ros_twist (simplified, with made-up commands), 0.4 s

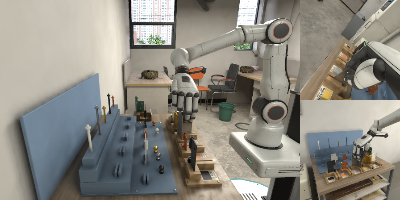R 487 90 63, 5 8 -100, 0 100 8, 1, tips 21 55 176, 34 77 178, 9 77 178, -15 61 79, -31 59 72. Base. Camera 675 801 359, -3 -96 -29, -100 4 0

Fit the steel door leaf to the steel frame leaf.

twist: {linear: {x: 0.000, y: 0.001, z: 0.050}, angular: {x: 0.00, y: 0.00, z: 0.00}}
gripper: {position: 0.018}
thumb: {thumb_x: 0.000, thumb_y: -0.025, thumb_z: 0.001}
index: {index_x: 0.000, index_y: 0.021, index_z: 0.000}
middle: {middle_x: 0.000, middle_y: 0.022, middle_z: 0.000}
ring: {ring_x: -0.001, ring_y: -0.004, ring_z: 0.012}
little: {little_x: -0.001, little_y: -0.004, little_z: 0.008}
cmd_vel: {linear: {x: 0.000, y: 0.000}, angular: {z: 0.000}}
